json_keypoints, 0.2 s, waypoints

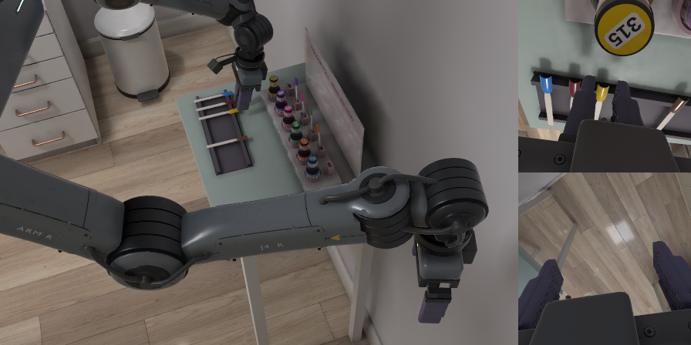R 640 -178 357, 0 0 -100, 0 -100 0, 94. L 293 477 40, -22 -7 -97, 32 -95 0, 21. Base. Camera 492 -605 1162, -10 60 -79, 100 7 -7
{"right": {"points": [640.2, -178.3, 476.7, 640.4, -121.3, 356.6, 640.4, -235.3, 356.7]}, "left": {"points": [318.9, 485.8, 157.2, 299.4, 457.5, 40.4, 286.4, 496.1, 40.4]}, "base": [0.0, 0.0, 0.000]}

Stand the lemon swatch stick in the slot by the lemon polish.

{"right": {"points": [639.9, -178.4, 476.4, 639.9, -121.4, 356.4, 639.9, -235.4, 356.4]}, "left": {"points": [318.8, 485.9, 156.6, 298.0, 457.3, 40.1, 285.0, 495.9, 40.1]}}
